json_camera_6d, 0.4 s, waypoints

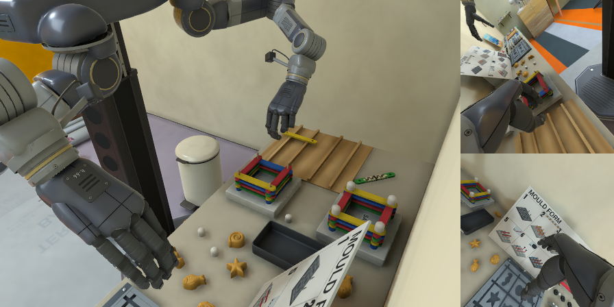R -129 124 433, 7 81 58, 90 20 -38, 96, tips 15 -12 123, 21 106 124, 4 106 125, -13 107 122, -28 104 102. L 136 -61 918, 7 81 58, 62 -49 62, 20, tips 14 -29 124, 24 -65 126, 6 -64 126, -9 -40 66, -22 -39 59. Base. Camera 1397, -7 -81 -58
{"right": {"position": [-0.129, 0.124, 0.433], "rotation": [0.428, -0.552, 0.716, 0.901, 0.201, -0.384], "gripper": 0.096, "thumb": [0.015, -0.012, 0.123], "index": [0.021, 0.106, 0.124], "middle": [0.004, 0.106, 0.125], "ring": [-0.013, 0.107, 0.122], "little": [-0.028, 0.104, 0.102]}, "left": {"position": [0.136, -0.061, 0.918], "rotation": [-0.783, -0.314, 0.537, 0.618, -0.489, 0.615], "gripper": 0.020, "thumb": [0.014, -0.029, 0.124], "index": [0.024, -0.065, 0.126], "middle": [0.006, -0.064, 0.126], "ring": [-0.009, -0.040, 0.066], "little": [-0.022, -0.039, 0.059]}, "base": [0.000, 0.000, 0.000]}

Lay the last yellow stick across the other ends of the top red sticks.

{"right": {"position": [-0.129, 0.124, 0.434], "rotation": [0.428, -0.551, 0.716, 0.901, 0.200, -0.384], "gripper": 0.096, "thumb": [0.015, -0.012, 0.123], "index": [0.021, 0.106, 0.124], "middle": [0.004, 0.106, 0.125], "ring": [-0.013, 0.107, 0.122], "little": [-0.028, 0.104, 0.102]}, "left": {"position": [0.207, -0.087, 1.040], "rotation": [-0.783, -0.316, 0.535, 0.618, -0.492, 0.614], "gripper": 0.021, "thumb": [0.015, -0.029, 0.124], "index": [0.024, -0.065, 0.125], "middle": [0.006, -0.064, 0.126], "ring": [-0.009, -0.041, 0.066], "little": [-0.021, -0.039, 0.059]}, "base": [0.000, 0.000, 0.000]}
